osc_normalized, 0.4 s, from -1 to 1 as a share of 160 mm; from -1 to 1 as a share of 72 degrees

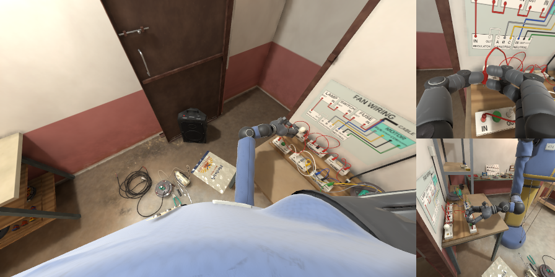R 623 -590 965, 28 -92 -28, -95 -30 4, 4, tips 0 -15 159, 15 10 160, -15 12 161. Base. Camera 123 -10 1674, 53 -4 -84, -8 -100 0

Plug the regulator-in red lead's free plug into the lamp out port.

[0.200, -0.224, -0.145, -0.031, -0.004, -0.102, 1.00, 0.000, 0.000, 0.000, 0.000, 0.000, 0.000, 0.000, 0.000, 0.000, 0.000, 0.000, 0.000]
